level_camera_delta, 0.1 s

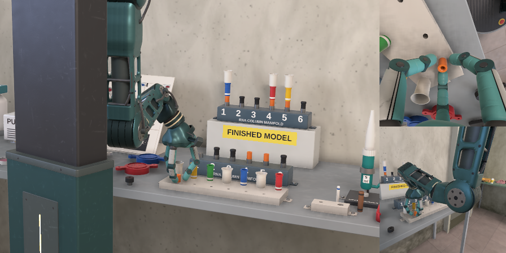R -21 512 1784, 0 100 0, -99 0 -14, 25, tips 0 -20 153, 18 10 153, -18 10 152. Base. Camera 551, 1 20 98, 100 -3 0

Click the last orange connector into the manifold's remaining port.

R501500500500500500486t500505498i494496497m506497498 B500500500
